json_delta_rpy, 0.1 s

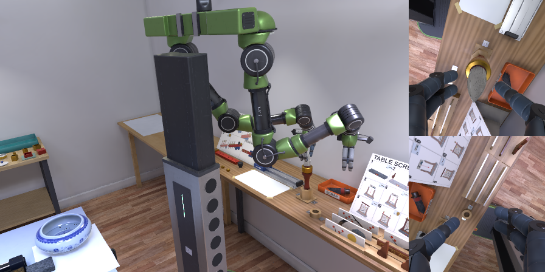R 333 -469 1116, 0 0 -100, -91 -41 0, 49, tips 0 -34 146, 12 33 147, -12 32 147. L 448 -213 1041, -7 -1 -100, 99 11 -7, 54, tips 0 35 145, 12 -36 147, -12 -35 146. Base. Camera -896 -1037 1735, 61 72 -34, 74 -66 -9

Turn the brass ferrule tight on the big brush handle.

{"left": {"position": {"x": -5.6, "y": 7.1, "z": 17.9}, "rotation": {"roll": -0.7, "pitch": 0.3, "yaw": 0.0}, "grip": 0.52, "thumb": {"thumb_x": 0.0, "thumb_y": 0.5, "thumb_z": 1.0}}}
